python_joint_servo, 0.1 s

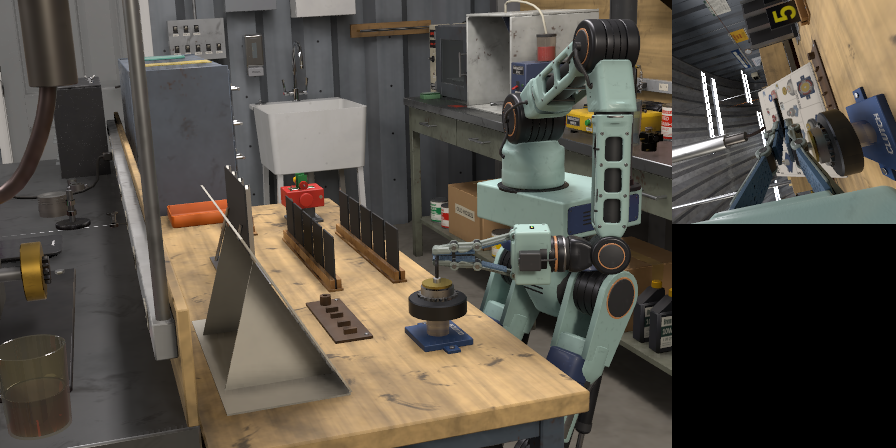R joints -70 59 -4 115 106 -88 83, 410 195 980, 79 -61 -1, 0 1 -100, 6. Torso joints 392. Base. Camera 1286 1398 1419, -47 -85 -24, -87 49 -5
arm.servo_j([-1.221, 1.022, -0.064, 2.005, 1.853, -1.543, 1.451])
arm.gripper.move(0.006)
torso.move(0.392)
base.move(0.000, 0.000, 0.000)

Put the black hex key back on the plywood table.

arm.servo_j([-1.200, 1.043, -0.055, 1.903, 1.941, -1.590, 1.376])
arm.gripper.move(0.000)
